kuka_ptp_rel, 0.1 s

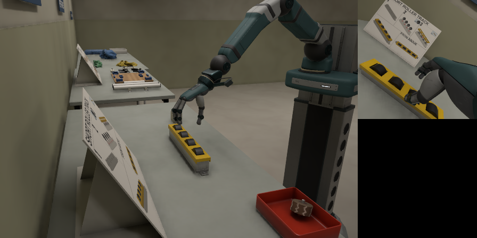R joints 9 51 83 0 14, 770 -84 976, 19 12 -98, 93 -33 14, 59, tips 16 10 124, 21 84 125, 4 83 125. Torso joints 711. Camera 1432 643 1321, -61 -72 -33, -77 64 1

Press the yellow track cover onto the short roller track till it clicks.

PTP_REL {A1 -0.04, A2 -1.67, A3 4.01, A4 -5.88, A5 -1.56}
GRIP(58.7)
